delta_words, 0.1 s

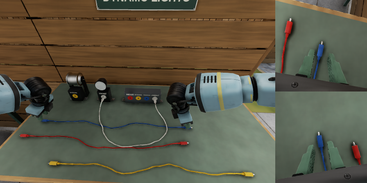R 239 486 328, 42 91 0, -2 0 -100, 28. L -492 486 374, -42 91 4, 7 -1 100, 28. Base. Camera 538, 0 65 76, 100 0 0

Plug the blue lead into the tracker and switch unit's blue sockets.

R right 1 down 3 tipaway 0 L left 1 down 2
